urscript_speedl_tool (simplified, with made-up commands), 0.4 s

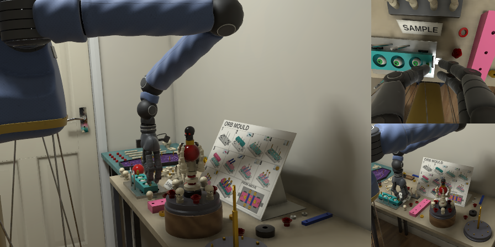R -156 428 1472, -1 100 2, 39 2 -92, 17, tips 0 -19 175, 15 21 178, -15 20 178. Base. Camera 505, -1 15 99, 100 5 0

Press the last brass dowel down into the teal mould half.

speedl(in_tool([0.000, -0.001, -0.036, 0.00, 0.00, 0.00]), a=5)
rq_move(211)
set_thumb([0.000, -0.006, 0.002])
set_index([0.000, 0.000, 0.000])
set_middle([0.000, 0.000, 0.000])
set_base([0.000, 0.000, 0.000])
